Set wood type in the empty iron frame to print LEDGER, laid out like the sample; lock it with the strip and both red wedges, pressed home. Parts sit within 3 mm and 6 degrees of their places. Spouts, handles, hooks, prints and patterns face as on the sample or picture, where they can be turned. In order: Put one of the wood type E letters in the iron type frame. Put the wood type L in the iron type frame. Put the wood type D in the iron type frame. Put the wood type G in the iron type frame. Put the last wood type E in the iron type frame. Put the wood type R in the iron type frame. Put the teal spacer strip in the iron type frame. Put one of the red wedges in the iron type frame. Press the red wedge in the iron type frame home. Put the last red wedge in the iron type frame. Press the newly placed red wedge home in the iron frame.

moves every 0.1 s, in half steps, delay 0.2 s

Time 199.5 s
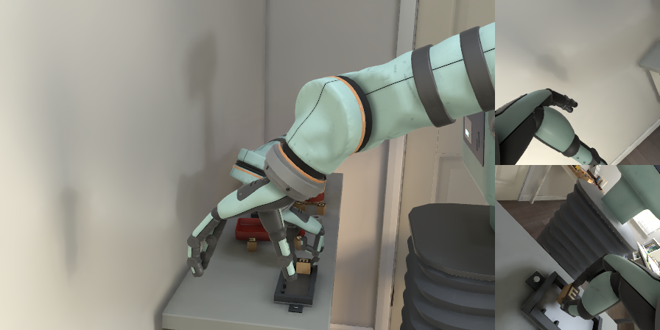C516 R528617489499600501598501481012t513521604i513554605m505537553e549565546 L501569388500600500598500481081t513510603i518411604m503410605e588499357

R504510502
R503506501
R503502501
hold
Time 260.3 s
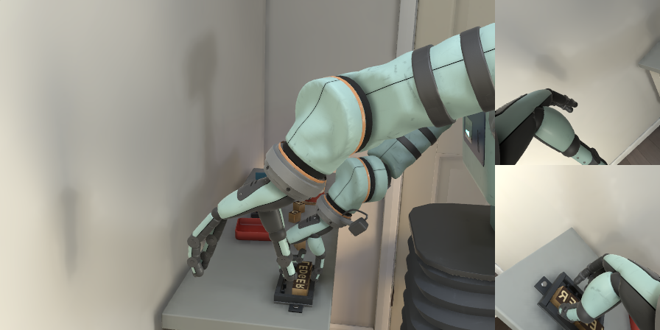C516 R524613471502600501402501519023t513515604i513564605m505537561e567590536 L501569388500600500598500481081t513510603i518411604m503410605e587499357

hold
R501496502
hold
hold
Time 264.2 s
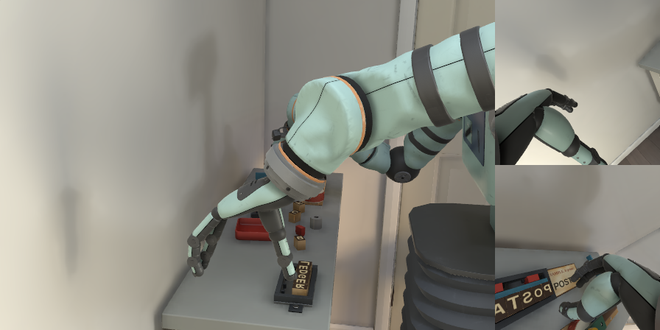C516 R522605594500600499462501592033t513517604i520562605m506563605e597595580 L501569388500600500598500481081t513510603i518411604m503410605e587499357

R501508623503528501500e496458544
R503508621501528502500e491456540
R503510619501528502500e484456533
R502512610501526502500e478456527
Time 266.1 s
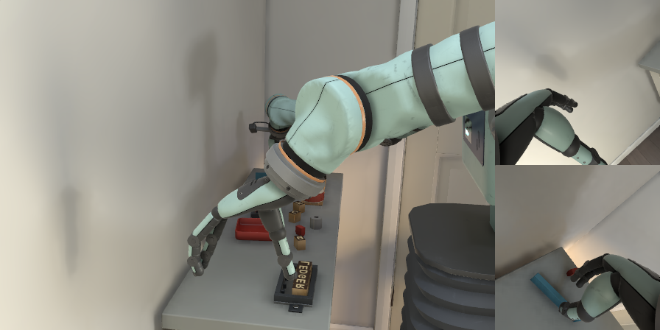C516 R520614646500600500502500600033t513517604i520562605m506563605e591576597 L501569388500600500598500481081t513510603i518411604m503410605e587499357

R502516499
R502522499t500504500i500495500m500495500
R500524500t500503500i500495500m500495500
R500520500t500503500i500495500m500495500
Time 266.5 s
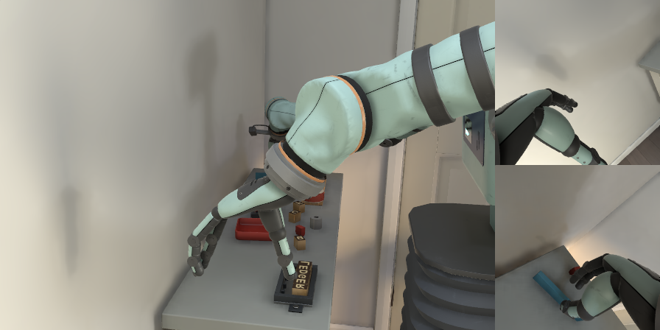C516 R520617646500600500502500600025t513520604i520558605m506558605e590577597 L501569388500600500598500481081t513510603i518411604m503410605e587499357

R502514499t500503500i500495500m500495500
R503508501t500504500i500495500m500495500
R503502501i500495500m500495500
Rt500504500i500495500m500495500
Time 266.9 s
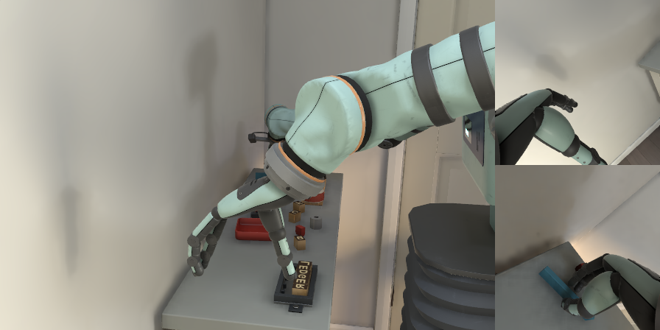C516 R520621646500600500502500600017t513523604i520552605m506553605e590577596 L501569388500600500598500481081t513510603i518411604m503410605e587499357

Rt500504500i500495500m500495500
Rt500504500i500495500m500495500
Rt500504500i500494500m500495500
Rt500502499i499499499m500499499
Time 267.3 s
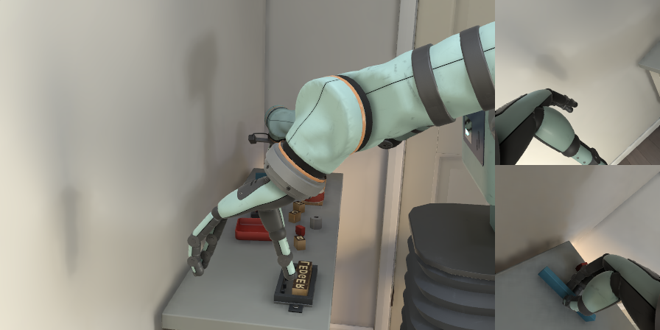C516 R520621646500600500502500600006t513527604i520546606m506546606e590578596 L501569388500600500598500481081t513510603i518411604m503410605e588499357

Rt500507498i499497498m499498498
R502498499t501512496i498496497m499496497
Rt501512496i499495498e504480517
Rt501512496i499494498m500494498e509462530
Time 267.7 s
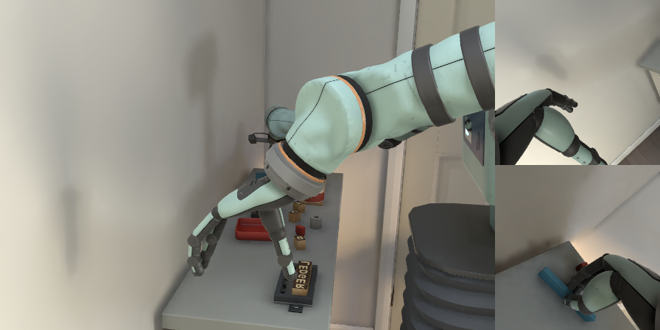C516 R520621646500600500502500600004t513528604i520545605m505545605e590578596 L501569388500600500598500481081t513510603i518411604m503410605e587499357

Re507454532
Rt501511497e503452529
Re500452524
Re496452522
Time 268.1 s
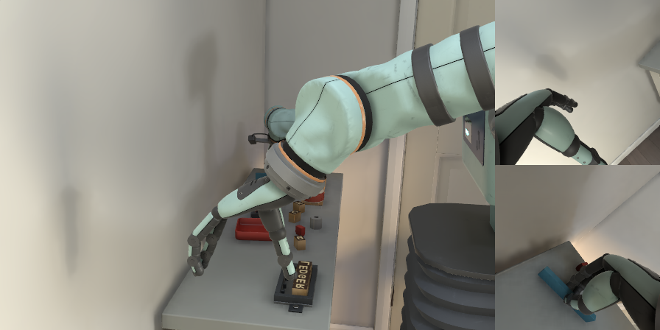C516 R520622646500600500502500600003t513529604i520545605m506545605e592568603 L501569388500600500598500481081t513510603i518411604m503410605e588499357

Re494452519
Re490454514
R503488501e492462510
R503474501e498474508
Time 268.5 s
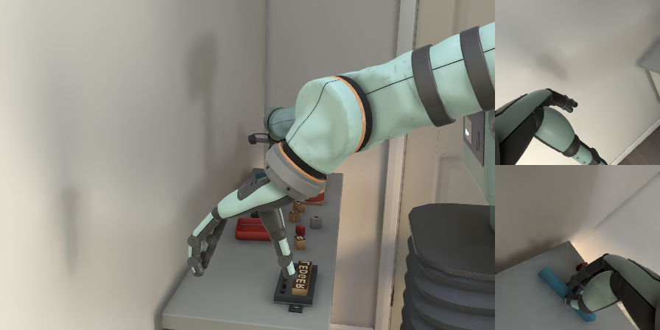C516 R520622645500600500502500600003t513529604i520545605m506545605e591558607 L501569388500600500598500481081t513510603i518411604m503410605e587499357

R502456489500498500500
R500438476499494498500
R500438447498486497500
R498454412498478494500
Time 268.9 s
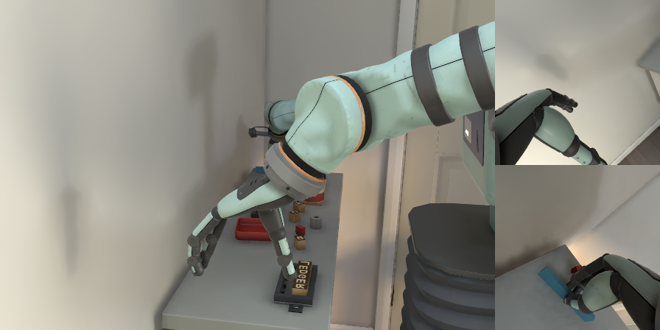C516 R520615644500600500501500600003t513529604i520545605m506545606e592553609 L501569389500600500598500481081t513510603i518411604m503410605e587499357

R498468390498474494500
R495476380495470493500
R494480378494470492500
R497482379495470493500
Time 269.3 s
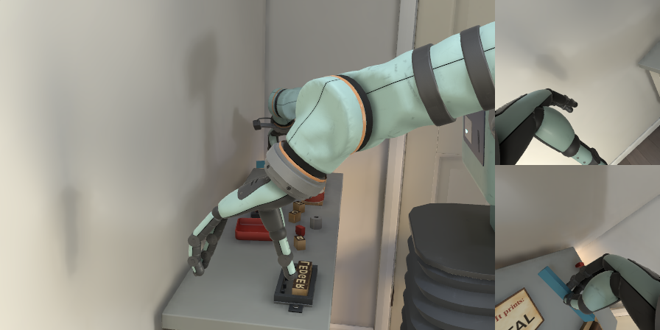C516 R520606625504600500484501599003t513529604i520545605m506545606e595548611 L501569388500600500598500481081t513510603i518411604m503410605e588499357

R496486377495470493500
R495492375494470492500
R496496377494468492500
R496498377493468493500
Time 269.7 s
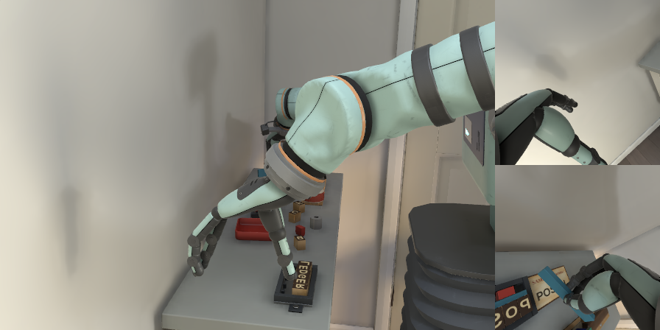C516 R520603598509600499462505592003t513529604i520545605m506545606e592548610 L501569388500600500598500481081t513510603i518411604m503410605e587499357

R496498377491470494500
R496498377494470495500e441506467
R496498377494470495500e438504462
R497498379491470494500
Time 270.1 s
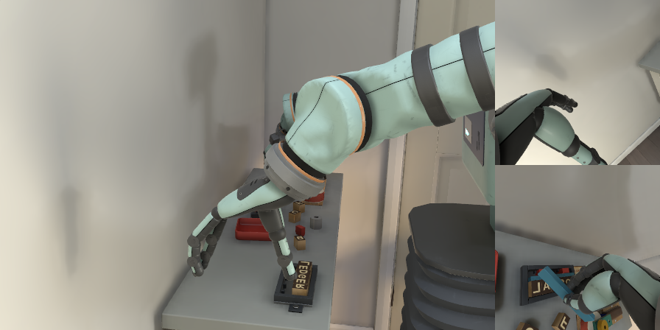C516 R519603567515599498440511579003t513529604i520545605m506545606e580552603 L501569388500600500598500481081t513510603i518411604m503410605e587499357

R497500379491470494500
R495502380491472494500
R497502381491472494500e444526436
R498504380489470495500
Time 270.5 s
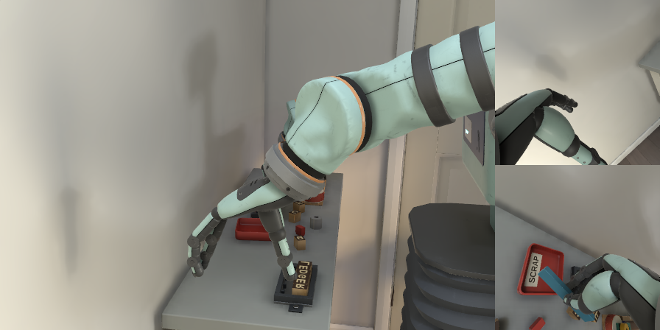C516 R519604540521598497425518563003t513529604i520545605m506545606e566554591 L501569388500600500598500481081t513510603i518411604m503410605e587499357

R498506380489470495500t502511496m499494496
R497506381489470495500
R497508381489472495500e468532418
R497510381488472496500e475536413
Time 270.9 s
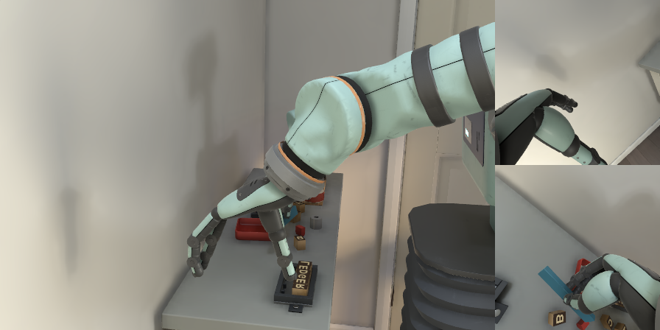C516 R519606513527596496413526543003t513529604i520545605m506545605e556560575 L501569388500600500598500481081t513510603i518411604m503410605e588499357

R497514389488474496500e482534418
R499520399489476498500
R499522428492482498500
R500524461494490499500
